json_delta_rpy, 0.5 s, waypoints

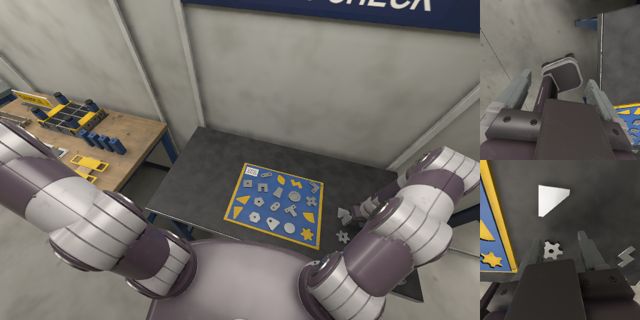R 347 -435 63, 1 0 -100, 6 -100 0, 60. L 168 460 195, 0 0 -100, 84 -54 0, 94. Base. Camera 15 9 875, 59 8 -80, 13 -99 0

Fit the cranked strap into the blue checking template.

{"right": {"position": {"x": -77.8, "y": -129.5, "z": -8.0}, "rotation": {"roll": -0.2, "pitch": 0.2, "yaw": -36.3}}, "left": {"position": {"x": -0.4, "y": -0.1, "z": 0.2}}, "base": {"forward": 0.0, "left": -0.1, "turn_left": 0.0}}
